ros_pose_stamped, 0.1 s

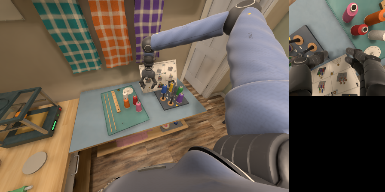R 748 -268 186, 0 -1 -100, 56 83 -1, 52, tips 0 -38 177, 15 36 179, -15 36 178. Base. Camera 133 -32 764, 65 -21 -73, -31 -95 0
pose: {position: {x: 0.7475, y: -0.2678, z: 0.1862}, orientation: {x: 0.294, y: 0.956, z: -0.005, w: 0.002}}
gripper: {position: 0.0518}
thumb: {thumb_x: 0.0000, thumb_y: -0.0379, thumb_z: 0.1768}
index: {index_x: 0.0152, index_y: 0.0365, index_z: 0.1786}
middle: {middle_x: -0.0152, middle_y: 0.0364, middle_z: 0.1781}
base: {forward: 0.0000, left: 0.0000, turn_left: 0.000}

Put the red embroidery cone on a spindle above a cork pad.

pose: {position: {x: 0.7431, y: -0.2151, z: 0.1763}, orientation: {x: 0.301, y: 0.954, z: 0.000, w: 0.001}}
gripper: {position: 0.0515}
thumb: {thumb_x: 0.0000, thumb_y: -0.0380, thumb_z: 0.1768}
index: {index_x: 0.0152, index_y: 0.0366, index_z: 0.1785}
middle: {middle_x: -0.0152, middle_y: 0.0366, middle_z: 0.1781}
